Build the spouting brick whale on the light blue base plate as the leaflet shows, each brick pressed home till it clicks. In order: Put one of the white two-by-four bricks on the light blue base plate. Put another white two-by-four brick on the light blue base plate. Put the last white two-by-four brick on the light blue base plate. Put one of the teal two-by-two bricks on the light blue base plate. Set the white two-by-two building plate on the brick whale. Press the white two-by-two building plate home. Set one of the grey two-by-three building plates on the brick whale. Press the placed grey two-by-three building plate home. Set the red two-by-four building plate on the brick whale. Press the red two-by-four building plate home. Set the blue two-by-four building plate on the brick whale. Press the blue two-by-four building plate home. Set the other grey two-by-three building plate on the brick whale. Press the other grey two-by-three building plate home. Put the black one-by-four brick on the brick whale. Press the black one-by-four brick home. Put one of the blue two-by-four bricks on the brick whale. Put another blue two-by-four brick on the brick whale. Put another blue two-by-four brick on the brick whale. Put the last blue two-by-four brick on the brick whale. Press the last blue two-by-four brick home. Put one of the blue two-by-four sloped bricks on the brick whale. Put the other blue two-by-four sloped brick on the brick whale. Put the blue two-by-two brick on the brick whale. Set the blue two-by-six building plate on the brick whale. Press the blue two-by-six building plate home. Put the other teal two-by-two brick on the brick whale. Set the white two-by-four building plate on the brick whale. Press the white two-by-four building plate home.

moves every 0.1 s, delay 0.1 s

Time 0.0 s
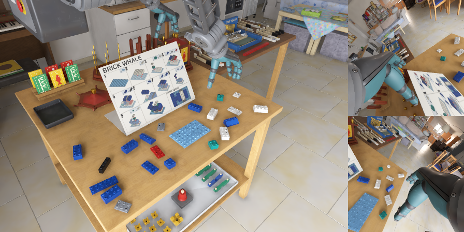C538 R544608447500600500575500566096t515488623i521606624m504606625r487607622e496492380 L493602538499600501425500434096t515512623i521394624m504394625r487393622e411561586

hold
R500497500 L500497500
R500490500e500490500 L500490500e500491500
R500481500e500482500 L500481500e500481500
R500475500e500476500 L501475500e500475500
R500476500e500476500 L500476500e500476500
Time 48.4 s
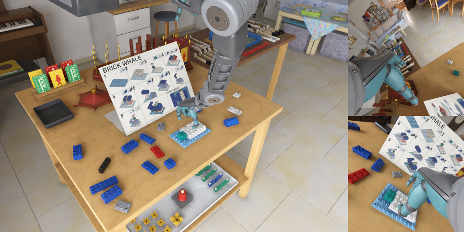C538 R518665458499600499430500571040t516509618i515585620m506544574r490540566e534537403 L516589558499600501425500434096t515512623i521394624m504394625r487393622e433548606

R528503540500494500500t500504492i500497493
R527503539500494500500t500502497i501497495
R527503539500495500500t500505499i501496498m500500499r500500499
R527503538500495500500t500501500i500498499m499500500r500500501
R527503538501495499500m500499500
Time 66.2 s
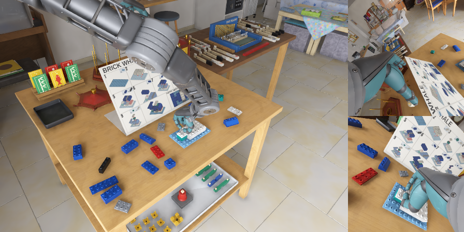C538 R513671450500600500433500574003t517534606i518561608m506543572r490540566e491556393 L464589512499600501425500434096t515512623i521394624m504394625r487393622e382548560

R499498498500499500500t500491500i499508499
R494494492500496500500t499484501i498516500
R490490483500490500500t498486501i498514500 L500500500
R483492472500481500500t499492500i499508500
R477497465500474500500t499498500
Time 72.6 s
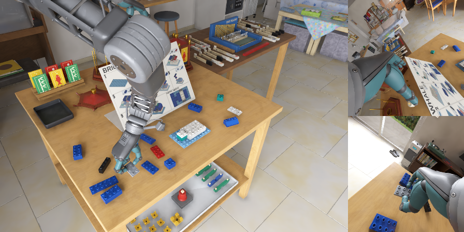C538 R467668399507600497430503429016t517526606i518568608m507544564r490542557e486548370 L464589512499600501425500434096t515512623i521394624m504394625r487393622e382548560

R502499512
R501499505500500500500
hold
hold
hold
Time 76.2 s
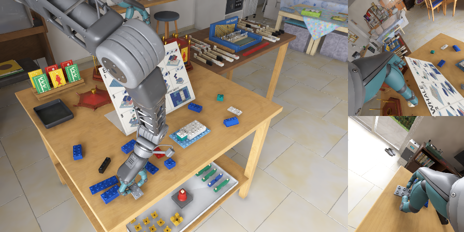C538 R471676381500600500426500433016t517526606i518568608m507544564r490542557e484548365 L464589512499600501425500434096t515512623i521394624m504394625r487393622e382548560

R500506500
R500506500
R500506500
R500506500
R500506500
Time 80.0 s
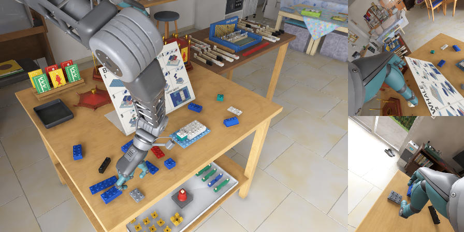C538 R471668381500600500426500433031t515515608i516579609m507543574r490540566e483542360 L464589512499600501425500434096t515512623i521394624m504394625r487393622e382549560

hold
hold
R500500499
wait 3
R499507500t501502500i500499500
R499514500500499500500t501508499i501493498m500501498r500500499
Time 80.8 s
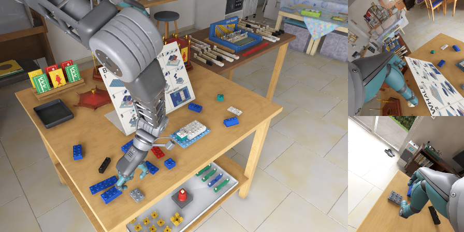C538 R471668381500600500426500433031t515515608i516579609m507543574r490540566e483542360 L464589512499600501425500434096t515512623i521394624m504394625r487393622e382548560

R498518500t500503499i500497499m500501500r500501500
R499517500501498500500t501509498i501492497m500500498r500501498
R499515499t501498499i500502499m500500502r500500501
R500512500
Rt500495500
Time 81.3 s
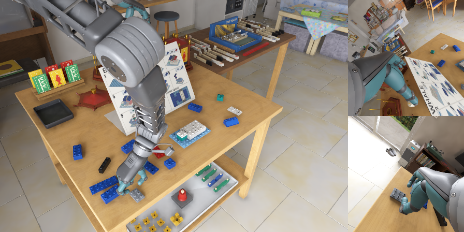C538 R471676380500600500427500431021t516522607i517572607m507544573r490541565e484547364 L464589512499600501425500434096t515512623i521394624m504394625r487393622e382548560

R500502500
hold
hold
hold
R501507500
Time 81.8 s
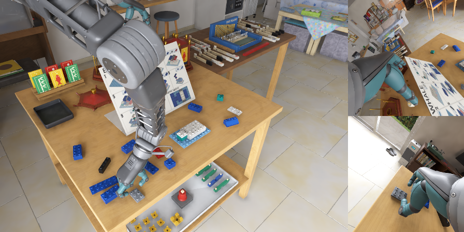C538 R471677381500600500427500431028t516517607i516576607m506544575r490540566e484549365 L464589512499600501425500434096t515512623i521394624m504394625r487393622e382548560

R502514501
R501517501
R500513501
R500509500
R500505500
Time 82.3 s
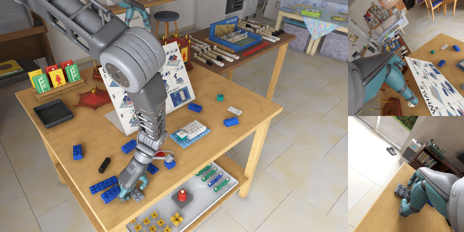C538 R471683381500600500427500431028t516517607i516576607m506544575r490540566e484553368 L464589512499600501425500434096t515512623i521394624m504394625r487393622e382548560

hold
R500502500
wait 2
Rt500505500i500496501
Rt501505500
Ri501496501
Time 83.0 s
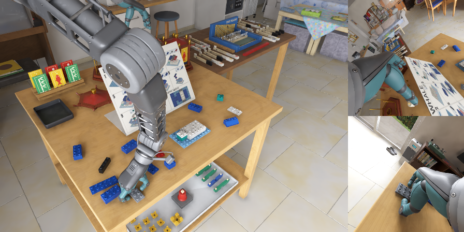C538 R471684381500600500427500431025t516520606i516575607m506544575r490540566e484554369 L464589512499600501425500434096t515512623i521394624m504394625r487393622e382548560

Ri501495501
hold
Rt500501500i500495500
Rt499497500i500495500
hold
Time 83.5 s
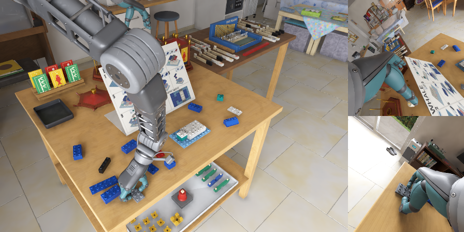C538 R471684381500600500427500431018t517523606i517568607m506544575r490540566e484554369 L464589512499600501425500434096t515512623i521394624m504394625r487393622e382548560

R500501501t500499500i500501500
Rt500503500i500499500m500500499r500500499
Rt500505500i500498500m500500497r500500497
hold
Rt501504499i501496499m500500497r500500497
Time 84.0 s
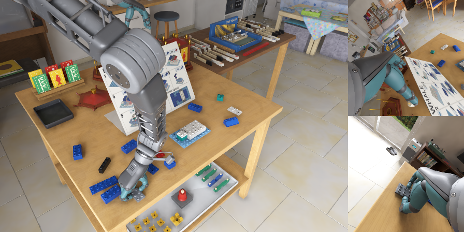C538 R472684381500600500427500431017t516524606i517567607m507544573r490540564e484554369 L464589512499600501425500434096t515512623i521394624m504394625r487393622e382548560

R500498500m500500497r500500497
R500494500m500500497
R500488500m500500497r500500497
R500482501
R499475507t499502499m500500497r500501498
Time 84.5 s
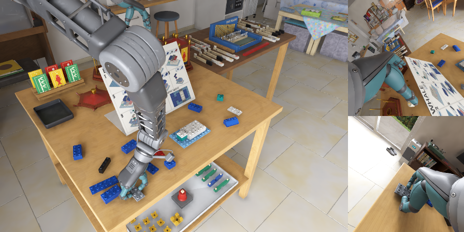C538 R471681381500600500427500431016t518525607i518567608m507544568r490540560e484552368 L464589512499600501425500434096t515512623i521394624m504394625r487393622e382549560

R498471516499500498500
R496475529499501497500
R493483538498501496500m500501498r500501499e507498510
R492490542498501496500
R493493540499501496500
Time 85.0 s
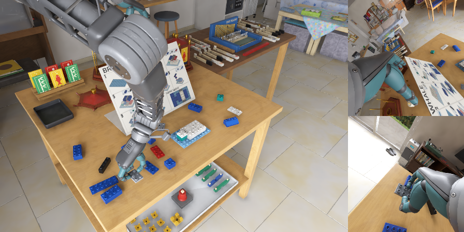C538 R469669393504600499427502432016t517525607i518567608m507545565r490542558e485546365 L464589512499600501425500434096t515512623i521394624m504394625r487393622e382549560

R494495531499501497500
R496497522
R498498513
hold
R500500500
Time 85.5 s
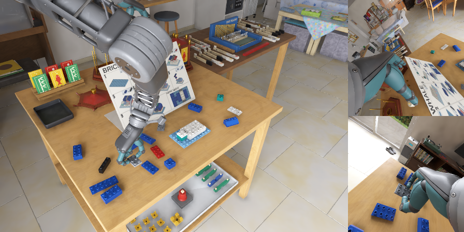C538 R467667405508600497426504433016t517525607i518567608m507545564r490542558e487549372 L464589512499600501425500434096t515512623i521394624m504394625r487393622e382549560

hold
hold
B503500500
B510500500
B522500500
B535500500
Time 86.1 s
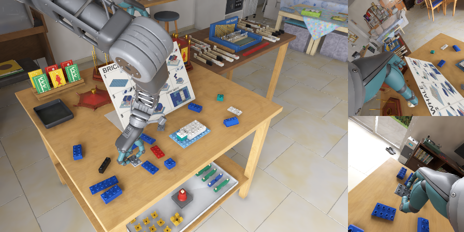C538 R468668405508600497426504433016t517525607i518567608m507545564r490542558e488550373 L465589513499600500425500434096t515512623i521394624m504394625r487393622e383549561

B547500500
B556500500
B564500500
B569500500
B571500500
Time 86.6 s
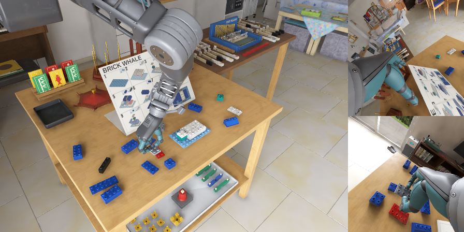C538 R486668421508600497426504433016t517525607i518567608m507545564r490542558e506549389 L482589528499600501425500434096t515512623i521394624m504394625r487393622e400549577

B571500500
R499500500 B569500500
B566500500
B559500500
B551500500
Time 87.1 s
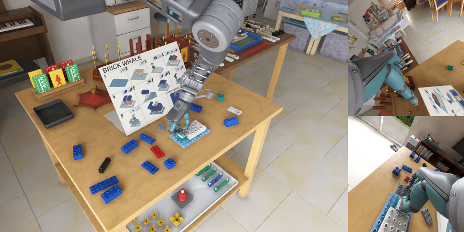C538 R512667445508600497426504433016t517525607i518567608m507545564r490542558e532550412 L509589552499600501425500434096t515512623i521394624m504394625r487393622e426549600

B540500500
B529500500
B516500500
hold
hold
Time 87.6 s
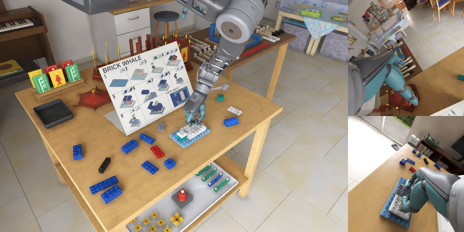C538 R527667457508600497426504433016t517525607i518567608m507545564r490542558e546550424 L523589564499600501425500434096t515512623i521394624m504394625r487393622e440549612

hold
hold
hold
hold
hold
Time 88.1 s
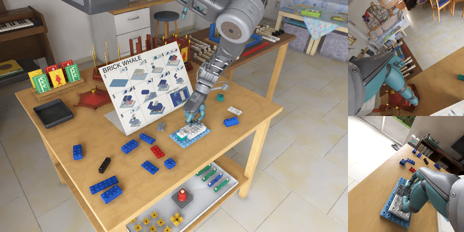C538 R526668457508600497426504433016t517525607i518567608m507545564r490542558e546550424 L523589564499600501425500434096t515512623i521394624m504394625r487393622e440549612

R500513500503502499500
R500524500506504498500
R500521499
hold
R500503500501500500500
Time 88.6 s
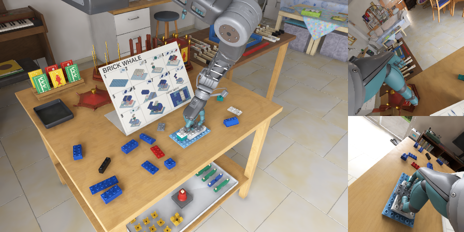C538 R526674457509600502424509436016t517525607i518567608m507545564r490542558e545552425 L523589564499600501425500434096t515512623i521394624m504394625r487393622e440549612

R500504500
R499505500
R500503501
R501502501
R502501500
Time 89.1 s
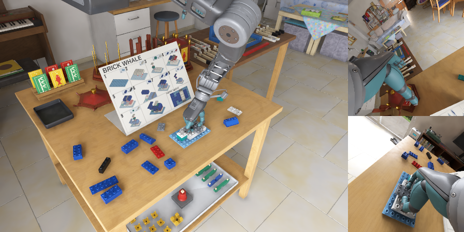C538 R526676457509600503424509436016t517525607i518567608m507545564r490542558e545553426 L523589564499600501425500434096t515512623i521394624m504394625r487393622e440549612

R500500501
R498500501
R498501499
R499501496
R501501497
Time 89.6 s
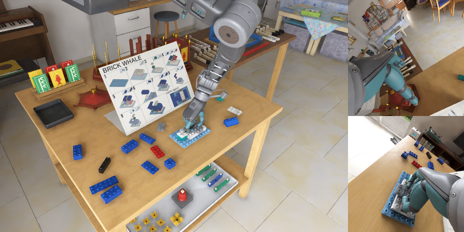C538 R526676457510599503424509436016t517525607i518567607m507545564r490542558e545553426 L523589564499600501425500434096t515512623i521394624m504394625r487393622e440549612

R502501499
R501501501
hold
R500501501
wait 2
R500500501t499501499i500498500
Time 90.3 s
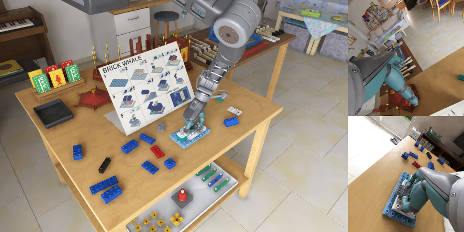C538 R526676457509600503424509436016t517525607i518567607m507545564r490542558e545553426 L523589564499600501425500434096t515512623i521394624m504394625r487393622e440549612

Rt500501500i500499500
Rt500498500i500502500
Rt500495500i500504500
Rt499493501i499507500m500499503r500499502
R500499500t500496500i499507500m500499505r500499505
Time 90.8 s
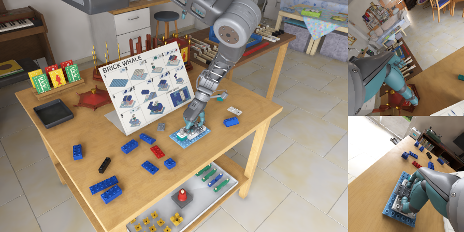C538 R526676457509600503424509436021t517522607i518570607m507545564r490542558e545553426 L523589564499600501425500434096t515512623i521394624m504394625r487393622e440549612

R500497500i499506500m500500506r500499506
R500496500i499503500m500500506r500499505
R500493500i499500500m500500505r500499503
R500491500i500498500r500500502
R500493500
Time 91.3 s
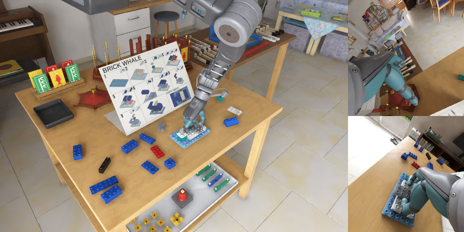C538 R526674457509600503424509436026t517519607i516576607m507544573r490540565e545552425 L523589564499600501425500434096t515512623i521394624m504394625r487393622e440549612

Rr500500501
hold
R500500500
hold
Rt501511499i501488500
R500500500499499502500
R500500500499499503500i501489500
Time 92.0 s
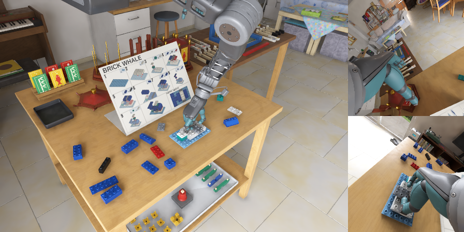C538 R526673457509600503424509436017t517524607i517568608m507544574r490540566e545551424 L523589564499600501425500434096t515512623i521394624m504394625r487393622e440549612

R501500501499499504500t500506500
R501500501499499503500t500504500
R500500501499498503500t500498499i501495498r500500499
R500501501499498503500t500498500i500499500r500500501
R500501501499499504500t500501499i500497499r500501500
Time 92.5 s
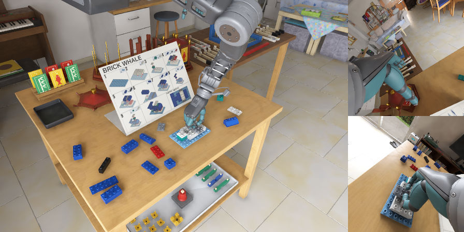C538 R526673457503600501425503433006t518531606i518559607m507544574r490540566e546552425 L523589564499600501425500434096t515512623i521394624m504394625r487393622e440549612

R500502501499499503500t501510496i502492496m500500498r500500498
R500503500t500501500i500499500m499500500r500500499
R500506499499500501500t500500502i499504502r500500501
R499509500499500502500
R499510500499500502500m500500501r500500501
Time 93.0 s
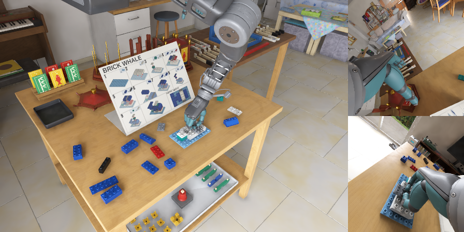C538 R526674457499600499426499433002t518534605i519558607m506544574r490540566e546554427 L523589564499600501425500434096t515512623i521394624m504394625r487393622e440549612

R498512500i499503502
R498511500t500498502i499503502
R497511500500500501500t500497503i499503503
R497511500499500502500i499503504
R497511500498499503500t500497504i499504504
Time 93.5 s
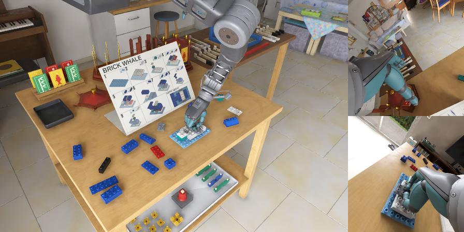C538 R526676457497600498426497433001t518535603i519559605m506544574r490540566e545555429 L523589564499600501425500434096t515512623i521394624m504394625r487393622e440548612

R497508500t500501502i499501502m500500499r500500499
R498503499501500498500t500504501i500498501m500500497r500500497
R498496499503500496500t500506500i500495500
R498487499503500496500m500500497r500500497
R500485500503500498500t500501500i500498500m500500497r500500497
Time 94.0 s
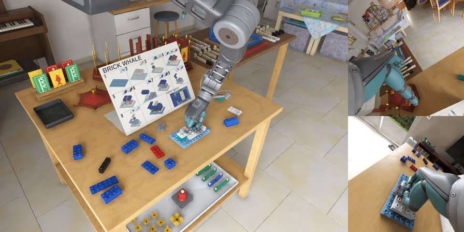C538 R526675457498600498426498433000t518540604i519557605m506544571r490540564e546555429 L523589564499600501425500434096t515512623i521394624m504394625r487393622e440549612

R502490500t499493503i499505503m500500502r500500503
Ri499505503m500500502
hold
Rm500500502
Rt501497500i500502500
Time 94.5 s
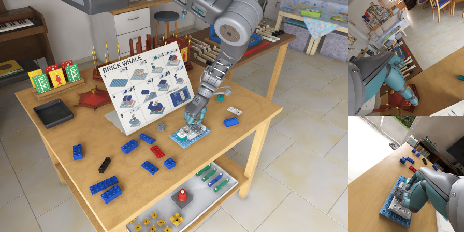C538 R526671457500600500426500433003t517534606i518560608m506544572r490540566e546552425 L523589564499600501425500434096t515512623i521394624m504394625r487393622e440548612

R495496497t499486501i498514500 L500500500
R488491493500501500500t498485501i498516500m500500501
R477490486500502500500
R466494479500503500500t499495499
R458498475500504500500
